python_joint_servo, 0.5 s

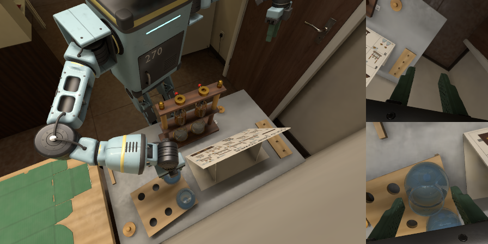R joints 84 54 -93 101 -105 75 -111, 444 -305 869, 0 -1 -100, 35 94 -1, 74. L joints 105 75 -69 117 94 -103 42, 400 386 1160, 18 0 -98, 0 100 0, 38. Torso joints 496. Base. Camera 612 -408 1604, -36 37 -86, 72 69 0
right.servo_j([1.465, 0.950, -1.624, 1.763, -1.834, 1.302, -1.929])
right.gripper.move(0.074)
left.servo_j([1.826, 1.301, -1.201, 2.041, 1.638, -1.792, 0.738])
left.gripper.move(0.038)
torso.move(0.496)
base.move(0.000, 0.000, 0.000)

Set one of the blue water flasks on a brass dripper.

right.servo_j([1.459, 0.948, -1.625, 1.760, -1.841, 1.295, -1.929])
right.gripper.move(0.034)
